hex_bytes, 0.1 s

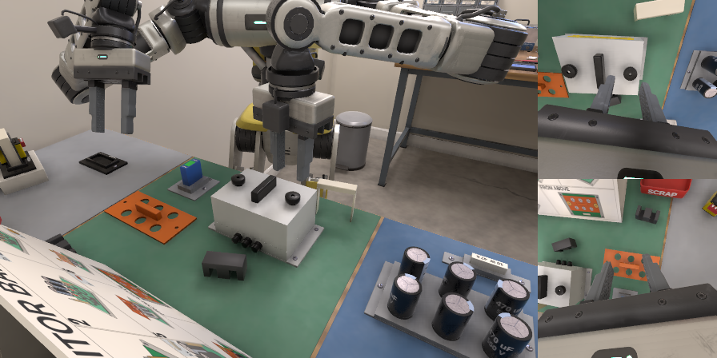R -269 211 502, -8 89 -45, -98 2 21, 45. L 28 257 434, 0 100 0, 73 0 -68, 38. Base. Camera 408, -1 54 84, 100 2 0

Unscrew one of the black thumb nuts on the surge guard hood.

80080080080080080097580080982680180284AA79800800800
